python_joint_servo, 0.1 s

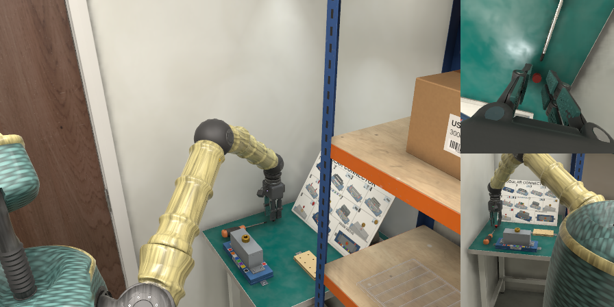R joints 122 20 -24 69 13 -52 33, 824 -642 39, 0 1 -100, 94 34 0, 30. Torso joints 562. Camera -611 -378 1009, 90 -6 -43, -10 -99 -6
arm.servo_j([2.129, 0.342, -0.412, 1.208, 0.229, -0.912, 0.576])
arm.gripper.move(0.030)
torso.move(0.562)

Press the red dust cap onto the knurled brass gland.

arm.servo_j([2.120, 0.344, -0.408, 1.209, 0.231, -0.902, 0.574])
